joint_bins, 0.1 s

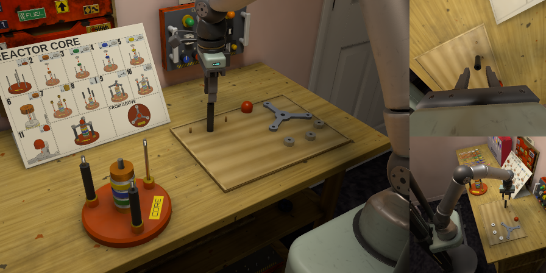R joints 3 28 20 97 -11 57 -50, 550 115 983, 0 0 -100, 95 -32 0, 37. Torso joints 499. Base. Camera -211 582 1479, 70 -42 -58, -51 -86 1

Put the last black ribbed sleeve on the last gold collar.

128 128 128 128 128 128 128 86 128 128 128 128
